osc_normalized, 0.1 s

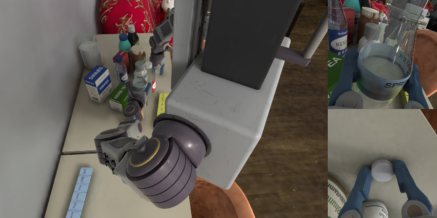R 433 -438 766, 0 0 -100, -100 -4 0, 30. L 389 -211 866, 41 -91 -6, -91 -41 0, 65. Base. Camera -40 362 1536, 31 -57 -76, -88 -48 0

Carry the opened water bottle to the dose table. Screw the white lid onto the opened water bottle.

[0.000, 0.000, 0.041, 0.000, 0.001, 0.014, 1.00, 0.000, 0.000, 0.000, 0.000, 0.000, 0.000, -0.55, 0.000, 0.000, 0.000]
